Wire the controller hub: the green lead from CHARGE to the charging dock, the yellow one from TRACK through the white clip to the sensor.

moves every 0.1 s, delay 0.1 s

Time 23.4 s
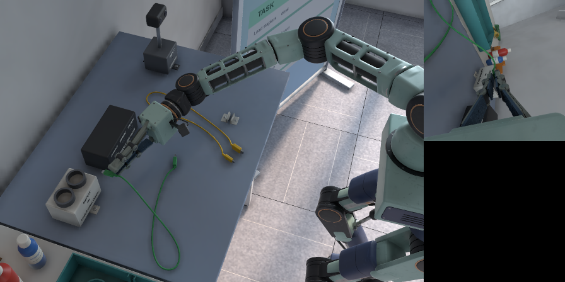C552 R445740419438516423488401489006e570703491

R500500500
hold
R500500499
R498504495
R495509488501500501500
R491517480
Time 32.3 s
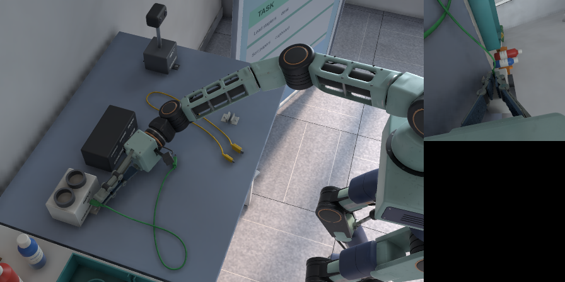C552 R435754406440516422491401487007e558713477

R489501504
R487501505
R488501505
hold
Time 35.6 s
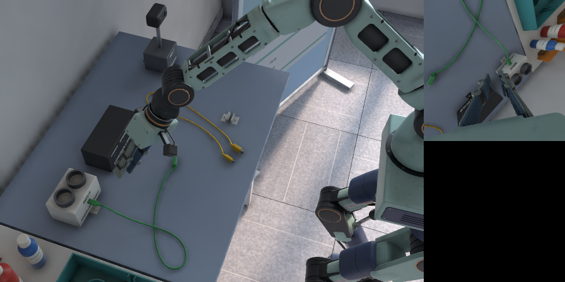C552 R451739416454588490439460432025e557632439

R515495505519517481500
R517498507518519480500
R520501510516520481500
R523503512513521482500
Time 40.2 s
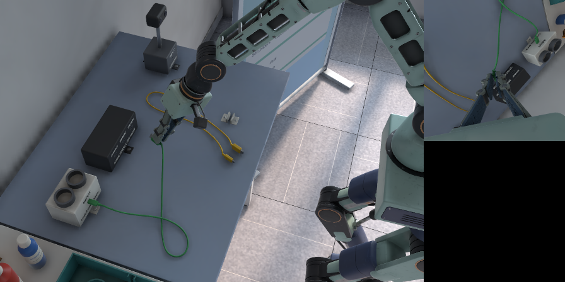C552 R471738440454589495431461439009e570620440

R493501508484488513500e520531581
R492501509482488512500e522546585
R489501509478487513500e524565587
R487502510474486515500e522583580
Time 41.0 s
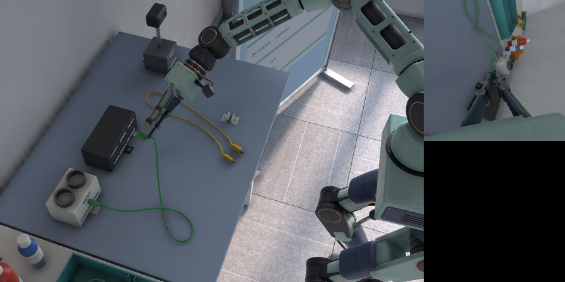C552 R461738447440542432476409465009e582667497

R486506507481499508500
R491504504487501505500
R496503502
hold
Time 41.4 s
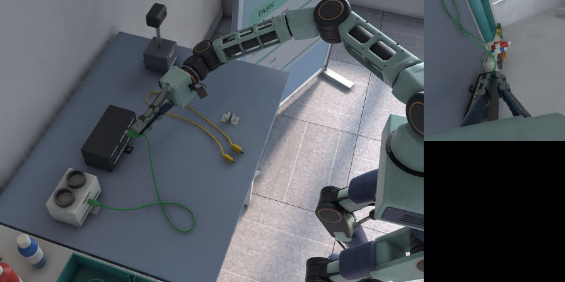C552 R456740450438519424486402487009e580693499

hold
hold
R498506496500499500500
R497512490501499501500
R494522483502499501500
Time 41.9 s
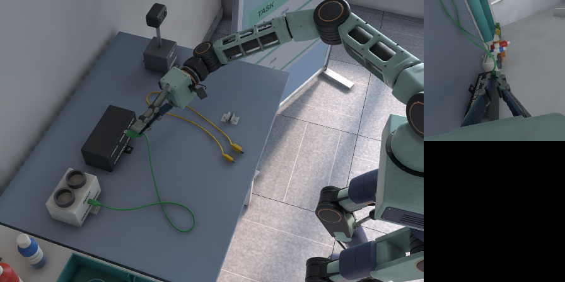C552 R455741449438518424486402488009e579694498

R492526480502499501500
R490525482502499502500
R491517488
R493510495
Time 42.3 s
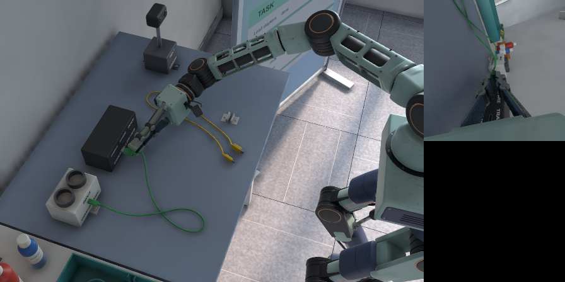C552 R452751442439518423489402486009e574702495

R495504499
hold
R499500500501500500500
hold
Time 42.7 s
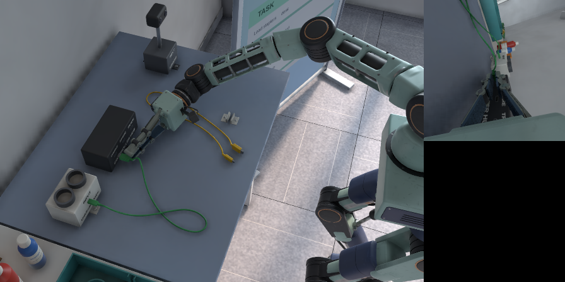C552 R450754440439518423489402485009e572704493

hold
R498500501
R497500502
R497501502
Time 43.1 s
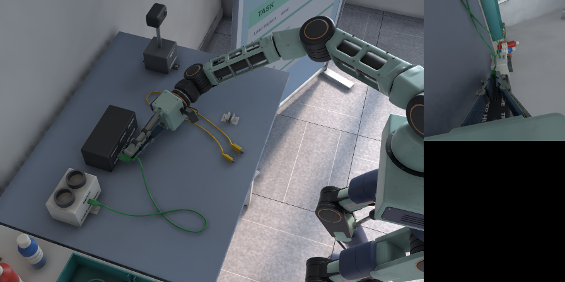C552 R449754441439519423489402484009e572703492

R497501501
R498500501
R498500501
R498500502
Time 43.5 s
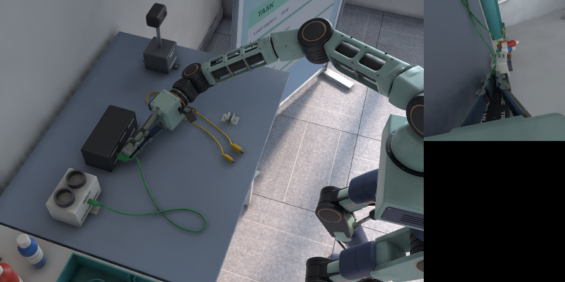C552 R448754441439519423490402485009e571704491

hold
R498500501
hold
hold
R494500502499501500500
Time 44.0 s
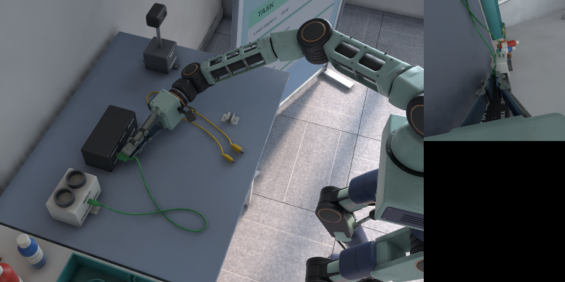C552 R448754441439519423490402484009e570704491

R490501503498501500500
R487501505
R486501505
R489501504
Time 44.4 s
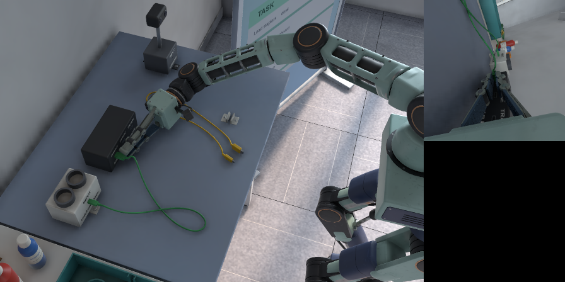C552 R446754442441517421490401486009e567706489

R490501504500504501500
hold
hold
R497500501501503500500
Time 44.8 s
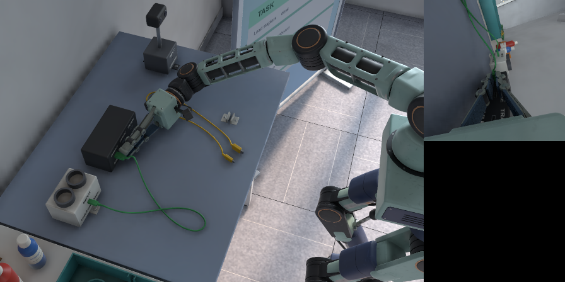C552 R446754442441516421490401487009e567706488

R502500499501503499500
R503500499
R503501499500500500500
hold
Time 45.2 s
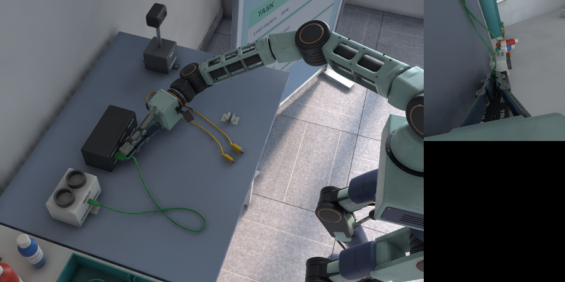C552 R446754442438518423490402486009e569705490

hold
R501501500
R499500501
hold
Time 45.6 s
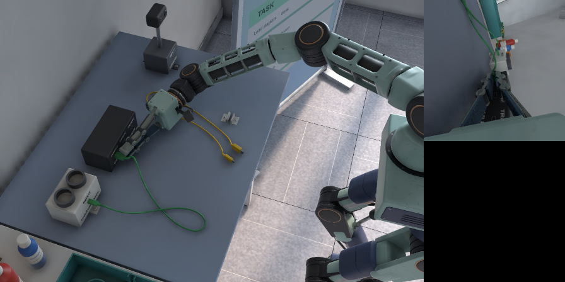C552 R446754442439517423490401486009e569705490

R499501501500500499513
hold
R500500500500500500500
R500499499
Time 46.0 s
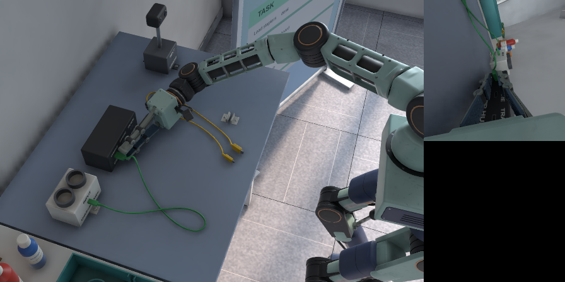C552 R446754442439518423489402486018e568705489

hold
hold
hold
R505497505501500500500
R511493510504500499500
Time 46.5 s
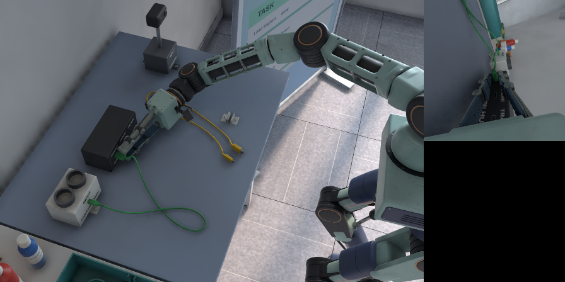C552 R446754442439518423489402486022e568705489

R517486514509498498500
R521483513515495496500
R521482511520490496500
R518483507522485497500
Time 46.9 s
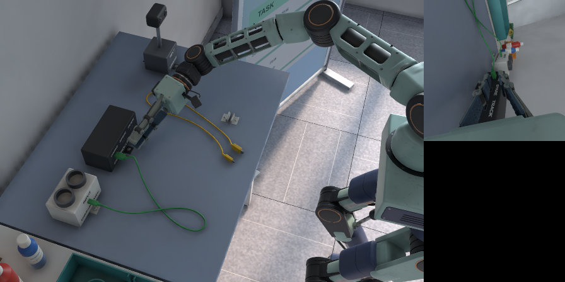C552 R454748447444532424487406469022e573692494

R514485502522480498500
R512487500520476499500
R512490499519474500500
R513491498518473501500
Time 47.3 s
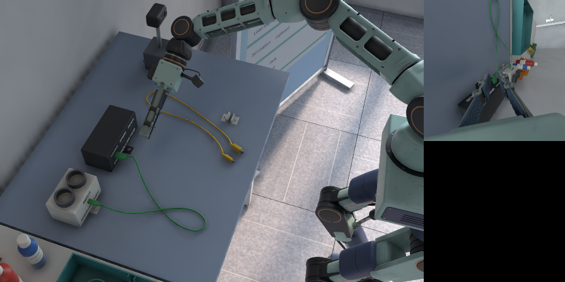C552 R460742449467557425501420440022e567675488

R515492497517473503500
R516493496516472505500
R517494496514472506500
R517495496513472507500
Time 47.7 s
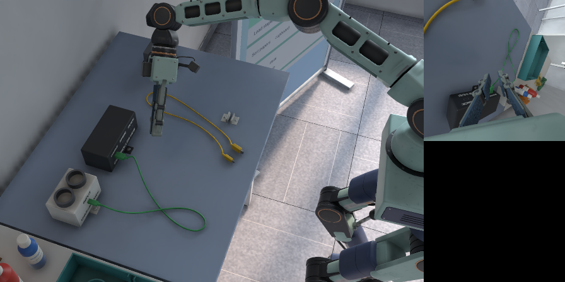C552 R466739448489572431529436429022e558670478

R519496496512471508500e496489491
R521497496510471508500
R522498496508471509500
R523498496507471509500
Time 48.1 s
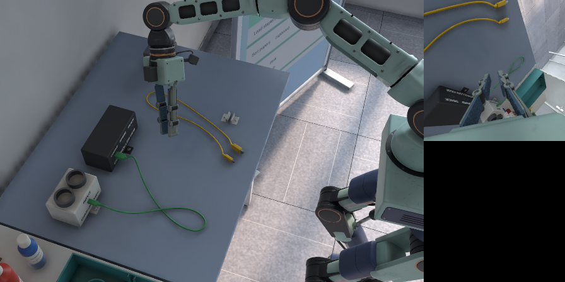C552 R476738447507583445569456442022e556665474

R524499497506471509500
R525501497505470509500
R525502497503470507500
R526502496501470506500
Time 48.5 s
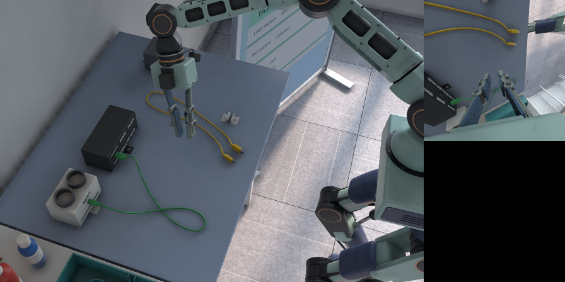C552 R486738445516589458593472475022e560657475

R527504497500469504500e505497504
R527505497500469502500e501500502
R526507496500469500500e498502499
R525507495499468500500
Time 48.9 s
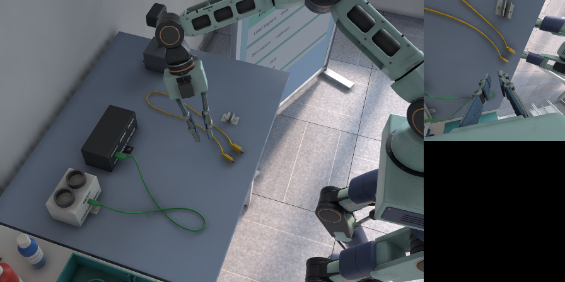C552 R498740444528591468595478520022e563654476

R524510496499468500500
R523512496500469500500
R519514496500471500500
R515514496500473500500
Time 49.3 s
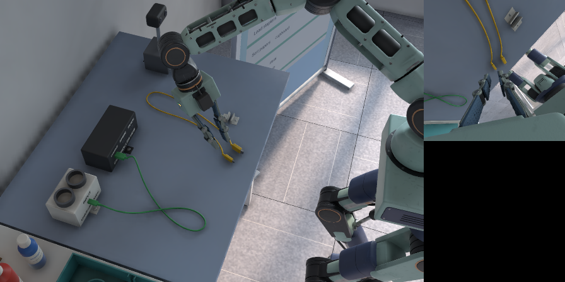C552 R508744443539591484576479561022e562654475

R510513498500480499500
R505509499500487500500
R502505500500494500500
R501501499500498500500
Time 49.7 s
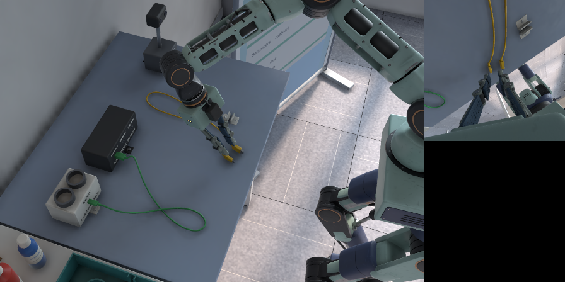C552 R512749442541591494557479580022e560655474

hold
hold
R499507500
R498515500500500501500e497510503
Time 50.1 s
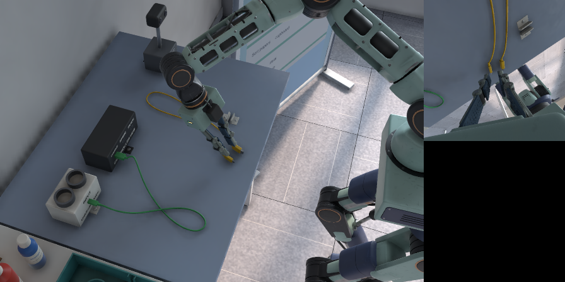C552 R512749442542591495556479580022e560655474

R498521499501500501500e496513503
R499523499501500501500
R499517499
R499509500
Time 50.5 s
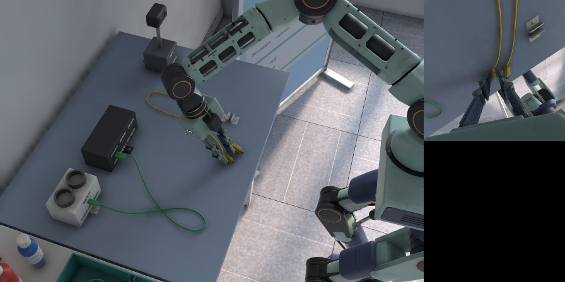C552 R511758441541591495556479580022e558660474

R499503500500500501503
R500503501500500501503
hold
hold
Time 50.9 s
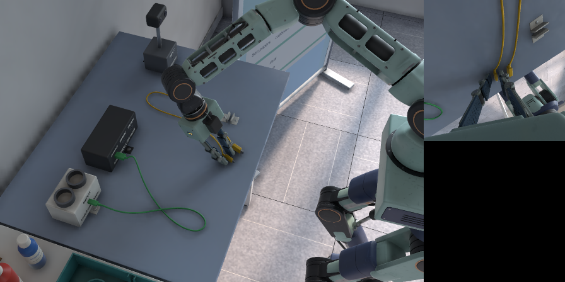C552 R511759441540592495556480580024e558661474

hold
hold
R500500502501500499492
R500497502
hold
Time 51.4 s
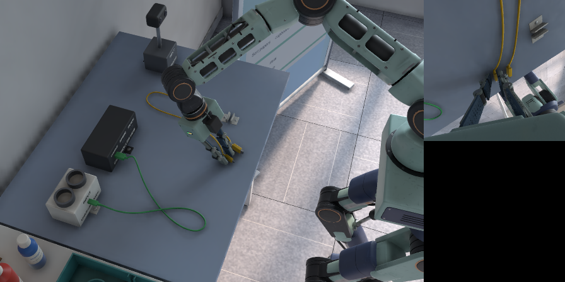C552 R511759441540591495556479580017e558661474

hold
hold
R500500500500500500483
hold
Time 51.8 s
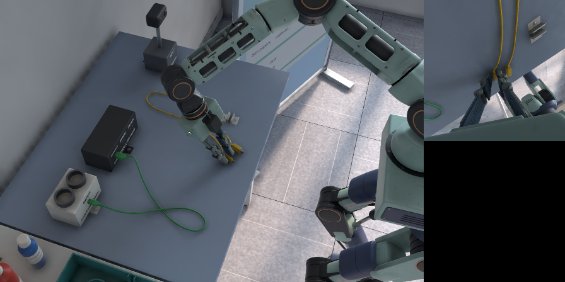C552 R511758441540591496556479580015e558660474

hold
hold
hold
hold
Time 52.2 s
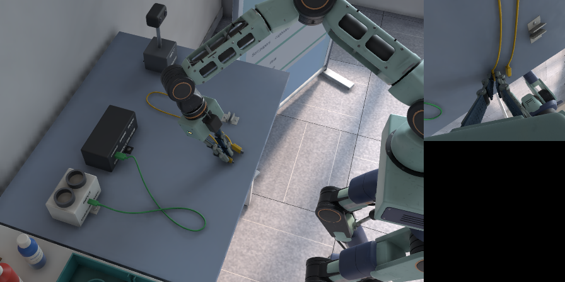C552 R511758441540591496556479580007e558660474

R499492502500502500500
R498482504500504500500
R498468509500510500500
R497458513500516500500
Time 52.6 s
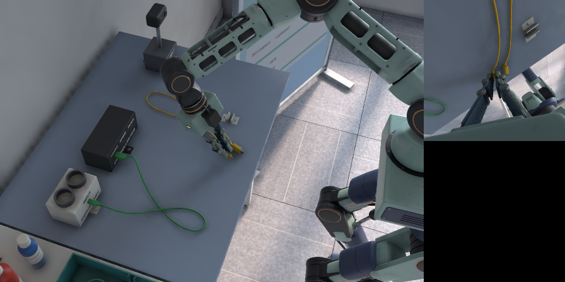C552 R510753442540591494560479577007e559658474

R496451518499521500500
R495450522499525500500e520482509
R495452526500529499500
R496453528500531499500
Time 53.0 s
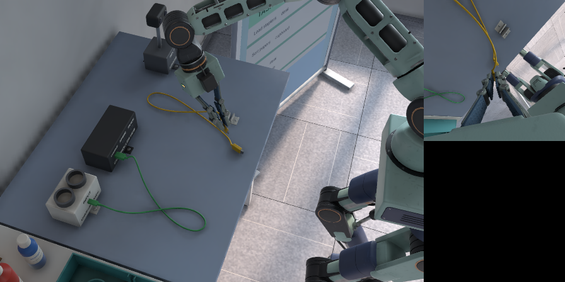C552 R508732451535592481582480553007e567649477

R497455529500531499500
R498457530500531500500
R498460530500532500500
R499462530500532500500
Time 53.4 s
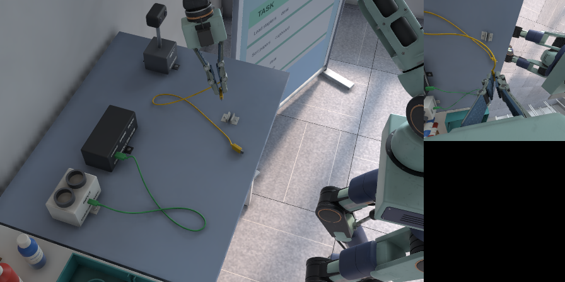C552 R507712464523591467597479509007e577641480

R501465529500531499500
R502467529500531499500e523488503
R503468528500532500500
R505471527500532500500
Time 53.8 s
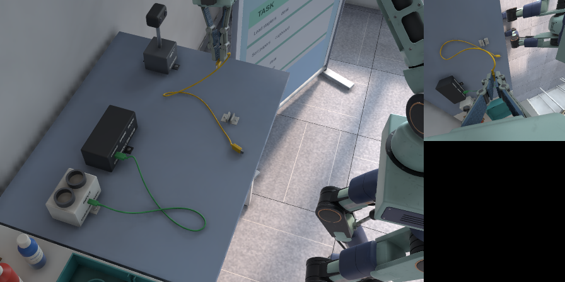C552 R507697476506591460591478463007e586634481

R507474526500532500500
R508477525500531500500
R510479525500531500500
R511482524500531500500
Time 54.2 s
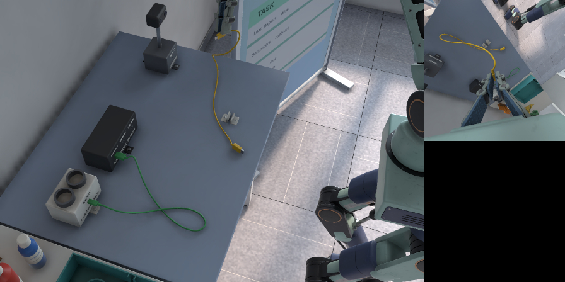C552 R510686487487591462563478426007e598626479

R514485523500532501500
R515488522501531501500
R517491522503531500500
R518495521506530499500
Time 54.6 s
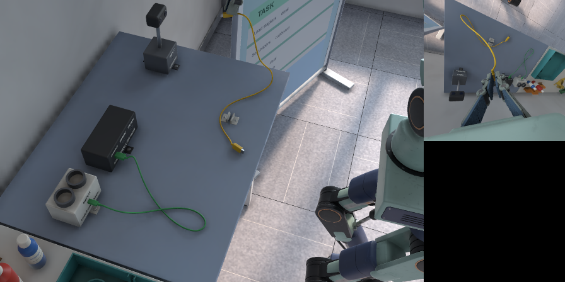C552 R515680498470591473522479405007e610617472

R519501520510528498500
R518507519515524497500
R515516519521518495500
R512523518525512493500
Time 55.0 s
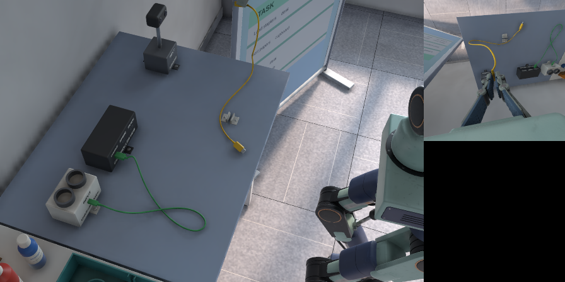C552 R523682507467594503482497402007e616607455

R504530516528506491500
R496536513530502489500
R486540509529500489500e474506504
R478540506527499490500
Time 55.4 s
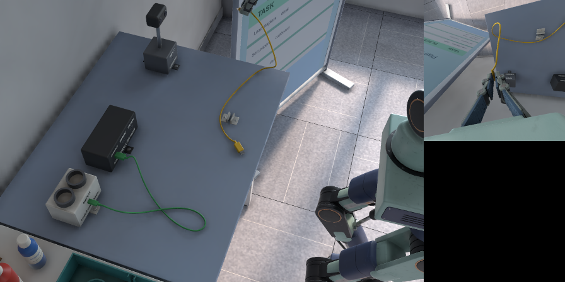C552 R524697513481588543476538411007e611603444

R472542505526499490500
R465543504526499491500
R460542505526499491500
R457540505526498492500
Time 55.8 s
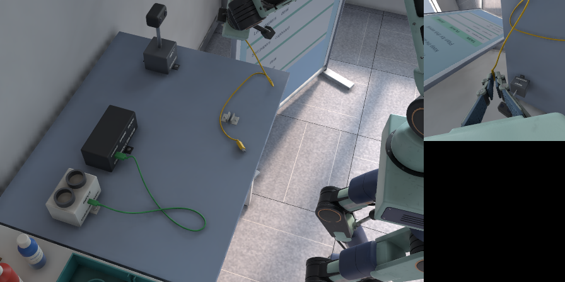C552 R512715516491568573484571432007e591612452

R455538504524498492500
R454536504523498492500e432566502
R455532505522499493500
R455529506521498494500
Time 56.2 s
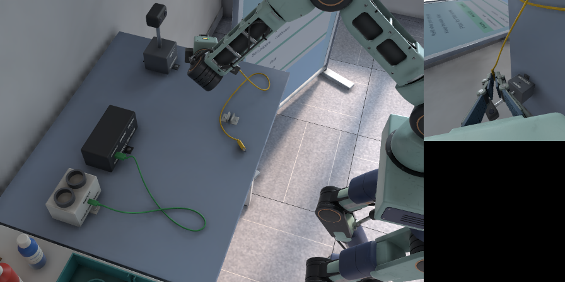C552 R494731518497541591494591459007e561635455

R463520505516498495500
R474513503511498496500
R486505502506499498500
R494502500503499499500
